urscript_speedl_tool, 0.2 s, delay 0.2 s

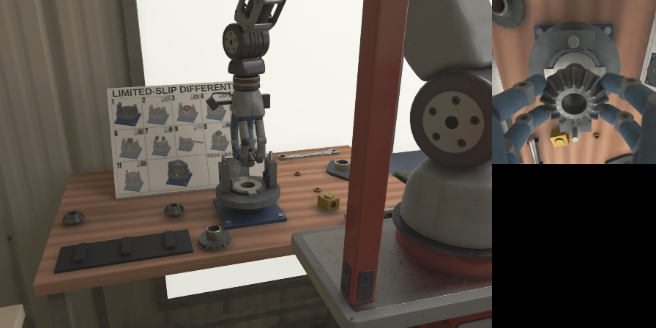R -2 342 930, 0 100 0, -25 0 97, 54, tips 19 -35 146, 18 35 146, -18 35 146, -18 -35 147. Base. Camera 496, -1 37 93, 100 2 0

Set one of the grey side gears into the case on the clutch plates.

speedl(in_tool([-0.002, 0.000, 0.032, 0.00, 0.00, 0.00]), a=5)
rq_move(176)
set_thumb([0.000, 0.000, 0.000])
set_index([0.000, 0.000, 0.000])
set_middle([0.000, 0.000, 0.000])
set_ring([0.000, 0.000, 0.000])
set_base([0.000, 0.000, 0.00])
